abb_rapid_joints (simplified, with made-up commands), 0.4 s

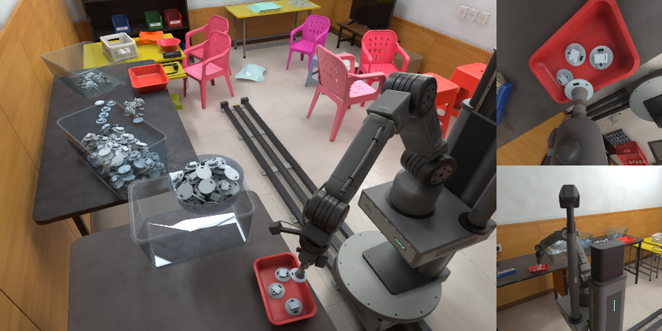R joints 3 29 27 96 -19 42 -120, 586 170 64, 28 9 -96, -44 -87 -21, 0. Torso joints 290. Base. Camera 844 523 769, -26 -72 -65, -94 35 -1
MoveAbsJ [2.6,28.7,26.6,95.8,-19.2,42.1,-120.3], v10, fine, tool0;
g_MoveTo 0.0;
Set_torso [289.6];
Set_base [0.0,0.0,0.0];

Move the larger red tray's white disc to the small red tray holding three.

MoveAbsJ [1.9,30.5,26.4,93.6,-19.3,44.5,-120.5], v30, fine, tool0;
Set_base [0.0,-0.3,0.0];
